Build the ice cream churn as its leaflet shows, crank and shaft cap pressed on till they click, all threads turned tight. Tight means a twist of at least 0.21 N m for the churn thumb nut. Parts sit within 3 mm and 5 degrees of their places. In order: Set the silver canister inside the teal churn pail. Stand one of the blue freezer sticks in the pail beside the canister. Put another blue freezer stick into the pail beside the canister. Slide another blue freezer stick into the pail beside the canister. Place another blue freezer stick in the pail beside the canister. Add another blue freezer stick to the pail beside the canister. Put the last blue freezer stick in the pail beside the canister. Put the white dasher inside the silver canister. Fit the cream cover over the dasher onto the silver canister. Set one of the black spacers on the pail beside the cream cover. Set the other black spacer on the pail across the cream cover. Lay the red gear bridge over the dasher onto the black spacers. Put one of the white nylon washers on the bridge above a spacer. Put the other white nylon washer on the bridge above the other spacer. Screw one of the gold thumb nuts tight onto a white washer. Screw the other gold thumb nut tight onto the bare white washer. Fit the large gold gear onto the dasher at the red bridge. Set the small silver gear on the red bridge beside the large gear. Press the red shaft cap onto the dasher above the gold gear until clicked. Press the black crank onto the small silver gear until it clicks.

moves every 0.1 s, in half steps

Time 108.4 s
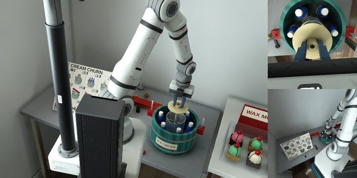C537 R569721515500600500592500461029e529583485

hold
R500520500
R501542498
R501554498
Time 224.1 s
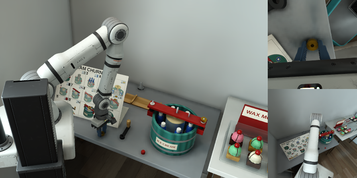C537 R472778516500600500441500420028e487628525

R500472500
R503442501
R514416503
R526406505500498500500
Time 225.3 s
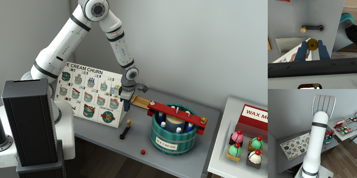C537 R507734523500600500476500403028e467594503

R587440518499470498500
R587438518500472500500
R587438518500472500500
R586440516500472500500
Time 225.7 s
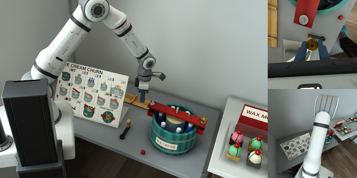C537 R526720527500600500497500400028e468593501

R585452517500470500500
R576466515500472500500
R550494510499482498500
R524518504
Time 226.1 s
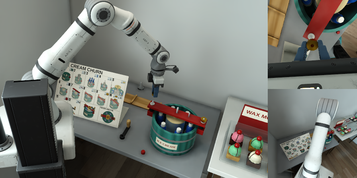C537 R539715529500600500514500401028e473597501

R508524502
R505516501
R503508501
hold
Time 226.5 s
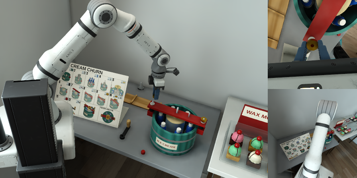C537 R540719529500600500514500401028e475600502

hold
R500500500
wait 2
R492514502
R484526505
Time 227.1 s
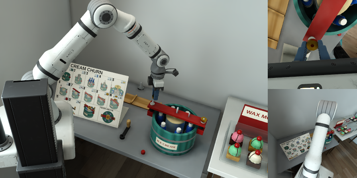C537 R539721530500600500514500401028e475600502

R486526504501500502500
R494518501
R499516498
R500514500
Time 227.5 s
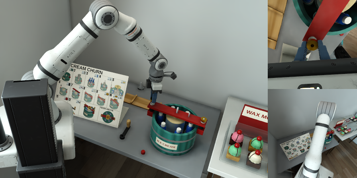C537 R538725530500600500514500401028e477602503

R500508500
R500502500
hold
hold
R500500500500462500500
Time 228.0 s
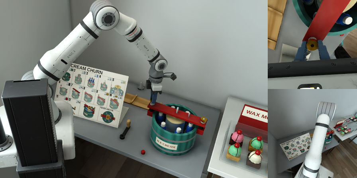C537 R538726530500600500514500401028e477602503

R500500500502424499500
R500500500502410499500
R500498500500410500500
R500498500499408498500
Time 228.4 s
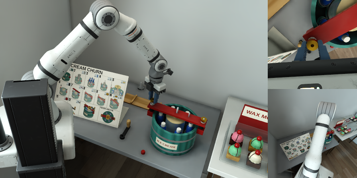C537 R538726530500600501568501426028e477602503

R500500500499408498500
R500500500500408500500
R500500500500408500500
R500498500500410500500
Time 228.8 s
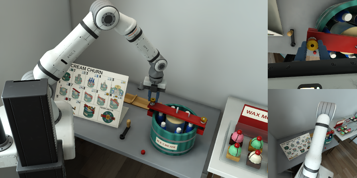C537 R538726530500600500599500486028e477602503

R500500500500416500500
R500508500500446500500
R500516500500486500500
R500512500500540500500
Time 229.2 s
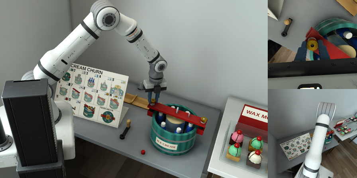C537 R538728530500600500597500525028e478603504

R500504500500584500500
R500504500500604500500
R500504500500606500500
R500504500500608500500
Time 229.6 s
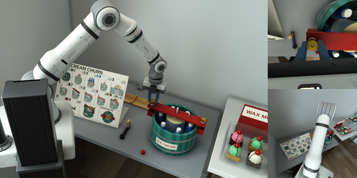C537 R538728530500600500591500459028e478603504

R500504500500608500500
R500504500500608500500
R500504500500608500500
R500504500500608500500
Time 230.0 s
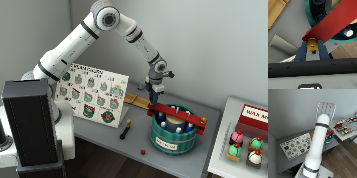C537 R538728530500600500535500406028e478603504

R500504500500608500500
R500504500500608500500
R500504500500608500500
R500504500500608500500
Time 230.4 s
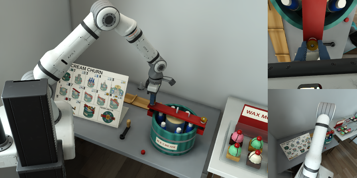C537 R538728530501600500459500409028e478603504

R500504500501608502500
R500504500501608502500
R500504500500608500500
R500504500500608500500
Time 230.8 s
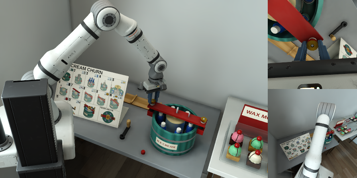C537 R538728530500600500407500464028e478603504

R500504500500608500500
R500504500500608500500
R500504500500608500500
R500504500500608500500
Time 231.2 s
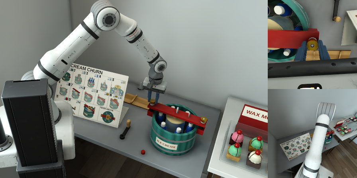C537 R538728530500600500409500541028e478603504

R500504500500600500510
R500504500500564500509
hold
hold
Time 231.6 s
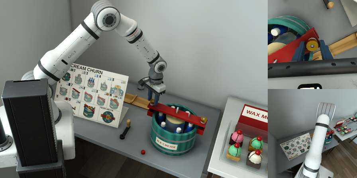C537 R538728530500600500437500578037e478603504

R500500500500494500500
R500500500500458500500
R500500500500418500500
R500500500500398500500
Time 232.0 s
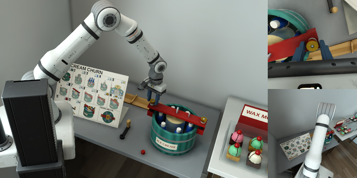C537 R538728530500600500417500555037e478604504

R500498500500394500500
R500498500500394500500
R500500500500394500500
R500500500500394500500
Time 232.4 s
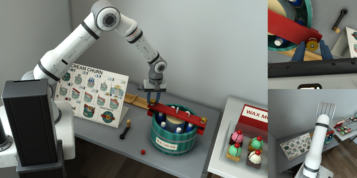C537 R538728530500600500402500480037e478603504

R500500500500394500500
R500500500500394500500
R500500500500394500500
R500500500500394500500
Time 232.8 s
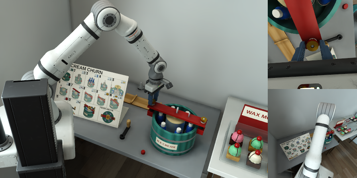C537 R538728530500600500445500416037e478603504

R500500500500396500500
R500500500500396500500
R500500500500394500500
R500500500500394500500
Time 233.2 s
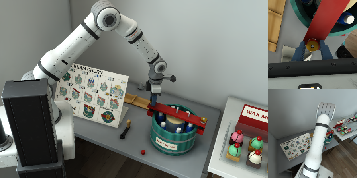C537 R538728530500600501520500402037e478603504

R500500500500394500500
R500500500500394500500
R500498500500394500500
R500498500500394500500
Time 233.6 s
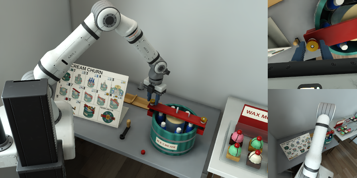C537 R538728530500600501583500445037e478604504

R500500500499394498500
R500500500499394498500
R500500500500394500500
R500500500500394500500
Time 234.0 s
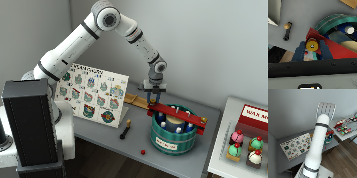C537 R538728530500600500598500520037e478604504

R500500500500394500500
R500500500500394500500
R500500500500396500500
R500500500500396500500
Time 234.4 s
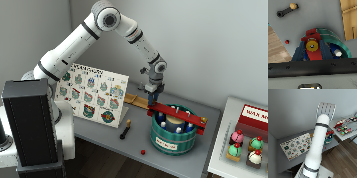C537 R538728530500600500555500583037e479604504

R500498500500402500500
R500498500500436500500
R500500500
hold
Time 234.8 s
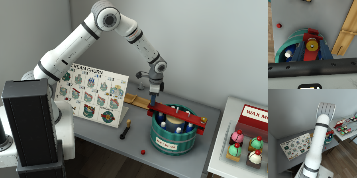C537 R538728530500600500511500599037e478604504

R500500500500500500486
hold
hold
hold
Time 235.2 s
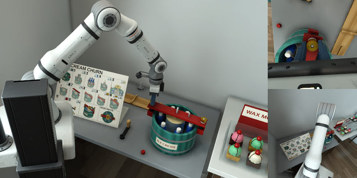C537 R538728530500600500511500599028e479604504

hold
hold
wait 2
R500500500500544500500
R500500500500588500500
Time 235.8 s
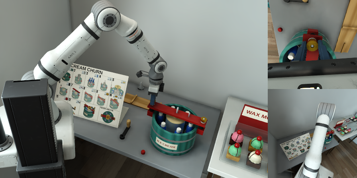C537 R538728530500600500532500595028e479604504

R500500500500606500500
R500500500500606500500
R500500500500606500500
R500500500500606500500
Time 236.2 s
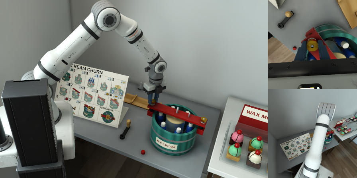C537 R538728530500600500590500544028e479604504

R500500500500606500500
R500500500500606500500
R500500500500606500500
R501500502500606500500
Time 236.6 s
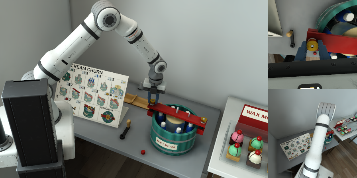C537 R538728530500600500595500468028e478604504

R501500502500606500500
R501500502500604500500
R501500502500604500500
R501500502500606500500
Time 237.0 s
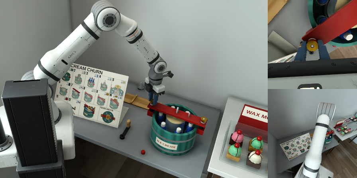C537 R538728530500600500545500411028e478604504

R500500500500606500500
R500500500500606500500
R500500500500606500500
R500500500500606500500
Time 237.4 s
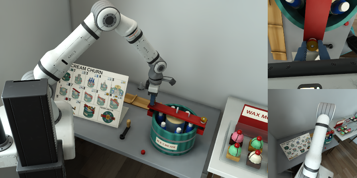C537 R538729530500600500468500405028e478604504

R500500500500606500500
R500500500500606500500
R500500500500606500500
R500500500500606500500
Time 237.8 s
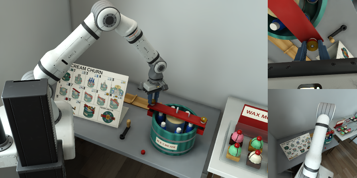C537 R538729530500600500411500455028e478604504

R500500500500606500500
R500500500500606500500
R500500500500606500500
R500500500500606500500
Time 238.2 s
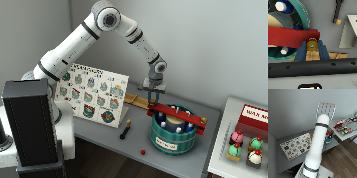C537 R538729530500600500405500532028e479604504

R500500500500606500500
R500500500500600500510
R500500500500562500509
R500500500500522500500
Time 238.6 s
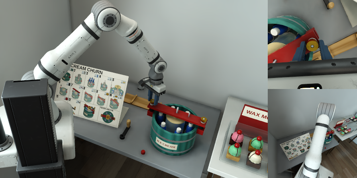C537 R538729530500600500437500578037e479604504

R500500500500504500500
R500500500500494500500
R500500500500456500500
R500500500500416500500
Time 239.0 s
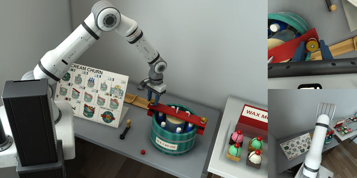C537 R538729530500600500422500563037e479604504

R500498500500398500500
R500498500500394500500
R500500500500394500500
R500500500500394500500
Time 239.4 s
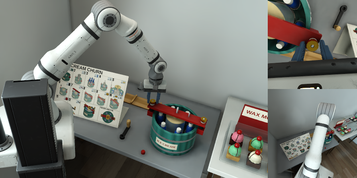C537 R538729530500600500401500490037e479604504

R500500500500394500500
R500500500500394500500
R500500500501394502500
R500500500501394502500
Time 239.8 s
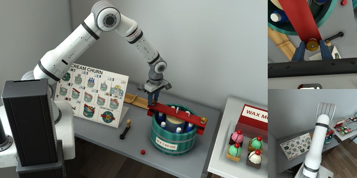C537 R538729530500600500437500422037e479604504

R500500500500394500500
R500500500500394500500
R500498500500396500500
R500498500500396500500
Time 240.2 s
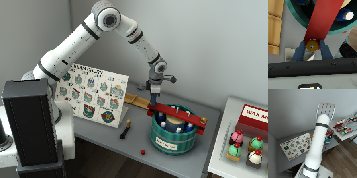C537 R538729530500600500510500400037e479604504

R500500500500394500500
R500500500500394500500
R500500500500394500500
R500500500500394500500
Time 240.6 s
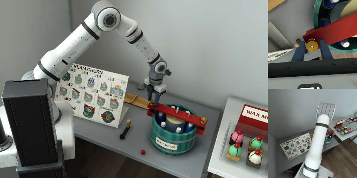C537 R538729530500600500577500437037e479604504

R500500500500394500500
R500500500500394500500
R500500500500394500500
R500500500500394500500
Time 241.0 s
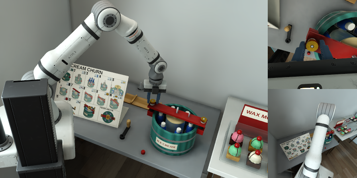C537 R538729530500600500599500510037e479604504

R500500500500394500500
R500498500502394499500
R500498500502394499500
R500500500500396500500
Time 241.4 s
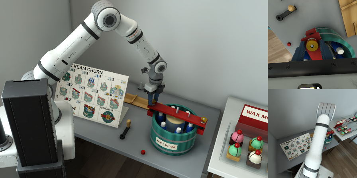C537 R538729530500600501563499578037e479604504

R500500500500394500500
R500500500500402500500
R499500498500438500500
hold
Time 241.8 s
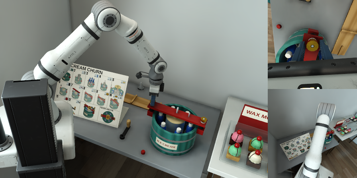C537 R538729530500600500511500599037e479604504

R500500500500496500500
R500498500500500500486
hold
hold
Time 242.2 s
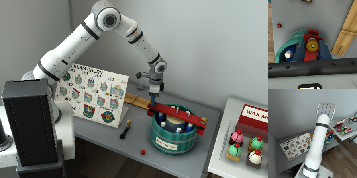C537 R538729530500600500511500599029e479604504

hold
R500500500
hold
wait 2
R500500500500544500500
